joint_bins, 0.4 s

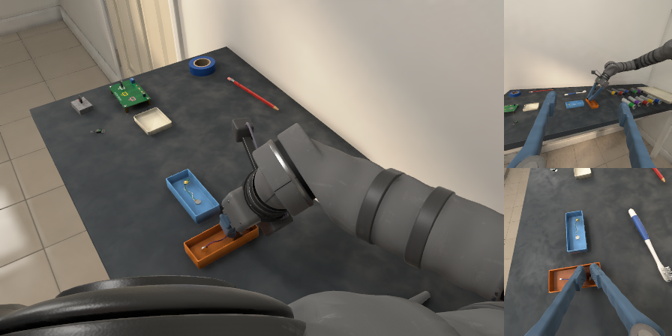R joints 23 66 -44 123 -147 65 3, 491 -273 29, 47 28 -84, 50 -86 0, 10. L joints 27 56 -38 108 -54 56 -100, 476 111 218, 11 -99 -7, -99 -11 -8, 124. Camera -9 -274 586, 74 -4 -67, -8 -100 -3

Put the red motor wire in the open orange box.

130 129 129 130 130 131 128 19 128 128 128 128 128 128 128 255
